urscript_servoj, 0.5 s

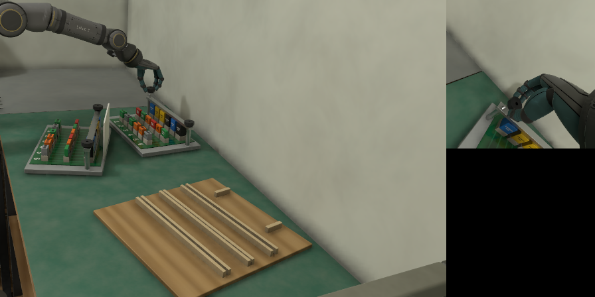R joints -13 55 -3 53 -6 24 13, 725 142 114, 19 4 -98, 98 9 19, 22, tips 12 19 105, 21 54 105, 5 54 105. Torso joints 502. Base. Camera 185 -1341 590, 45 80 -39, 89 -45 11
servoj([-0.2323, 0.9653, -0.0459, 0.9287, -0.1124, 0.4165, 0.2208])
rq_move(185)
set_thumb([0.012, 0.019, 0.105])
set_index([0.021, 0.054, 0.105])
set_middle([0.005, 0.054, 0.105])
set_torso([0.502])
set_base([0.000, 0.000, 0.0000])

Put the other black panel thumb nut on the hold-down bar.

servoj([-0.2534, 0.9927, -0.0624, 0.9217, -0.1169, 0.3980, 0.2455])
rq_move(231)
set_thumb([0.014, 0.031, 0.101])
set_index([0.020, 0.050, 0.104])
set_middle([0.005, 0.047, 0.104])
set_base([0.000, 0.000, -0.0001])
